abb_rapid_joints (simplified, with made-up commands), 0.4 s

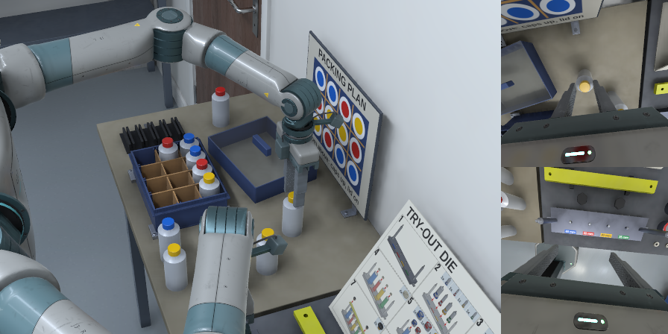R joints 112 66 -107 137 98 -86 69, 417 -316 215, 0 0 -100, 0 -100 0, 128. L joints 89 22 -96 78 -90 83 -121, 696 107 114, 0 0 -100, 5 -100 0, 43. Torso joints 775. Base. Camera 210 -1056 1228, 24 73 -64, 95 -30 1
T_ROB_R: MoveAbsJ [111.7,65.8,-107.0,136.7,98.1,-85.6,69.3], v10, fine, tool0;
T_ROB_R: g_MoveTo 128.0;
T_ROB_L: MoveAbsJ [88.5,21.9,-96.4,78.5,-90.3,82.8,-120.6], v10, fine, tool0;
T_ROB_L: g_MoveTo 42.5;
Set_torso [775.3];
Set_base [0.0,0.0,0.0];

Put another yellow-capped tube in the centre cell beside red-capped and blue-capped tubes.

T_ROB_L: MoveAbsJ [88.2,21.8,-96.5,78.5,-90.6,82.4,-120.5], v20, fine, tool0;
Set_base [0.0,0.1,0.0];
